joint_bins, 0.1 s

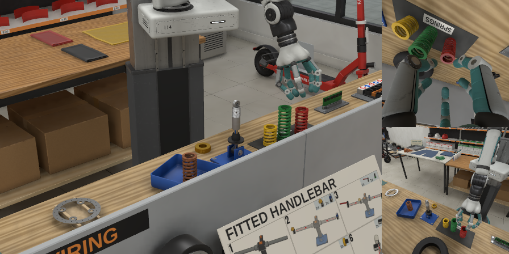R joints -26 33 112 0 9 -56, 598 257 142, 39 18 -90, 10 97 24, 63, tips 0 -40 147, 38 -12 147, 23 32 147, -23 32 147, -38 -12 147. Torso joints 818. Camera 2231 -593 878, -87 26 -42, 30 95 -2

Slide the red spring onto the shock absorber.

128 128 128 128 128 128 102 128 128 128 128 128 128 128 128 128 128 128 128 128 128 128 128
